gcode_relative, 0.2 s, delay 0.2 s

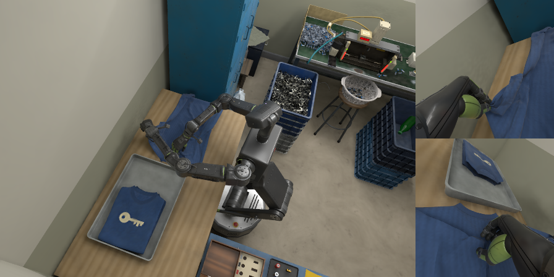R 478 90 821, 0 0 -100, 45 89 0, 24, tips 15 27 124, 21 66 125, 4 66 125, -13 67 122, -28 69 109. L 708 87 920, 13 -12 -98, -75 64 -18, 0, tips 14 -40 125, 22 -51 126, 3 -50 126, -13 -47 122, -28 -49 109. Base. Camera 50 928 2490, 16 -52 -84, -90 -42 9

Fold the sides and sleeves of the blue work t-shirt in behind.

T1 G91 G1 X0.0 Y0.0 Z0.0 A0.0 B0.0 C0.0 S18.1
T1 M100 (thumb) 0.0 5.2 0.0
T1 M100 (index) 0.0 -5.3 -0.3
T1 M100 (middle) 0.0 -5.5 0.3
T1 M100 (ring) 0.0 -5.0 0.0
T1 M100 (little) -0.1 -4.9 0.0
